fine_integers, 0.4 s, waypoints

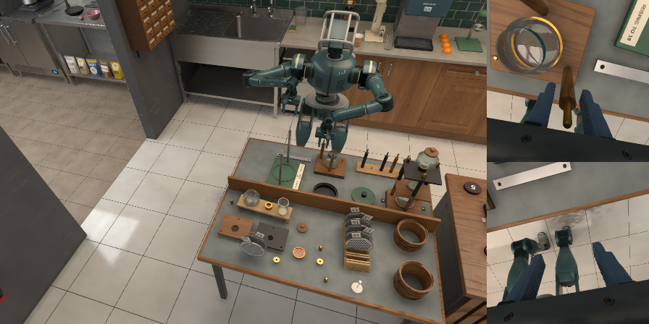R 310 -205 256, 1 0 -100, -1 -100 0, 65. L 428 32 134, 3 0 -100, 0 -100 0, 34. Base. Camera 1881 36 1480, -65 -24 -73, -29 95 -5
30995,-20463,25637,31391,-131,87,6480,42809,3177,13364,-31388,-37,-454,3379,0,0,0

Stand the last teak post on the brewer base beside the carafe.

30969,-20463,25641,31391,-130,93,6480,42835,3770,22482,-31394,-320,-476,3379,18,8,2
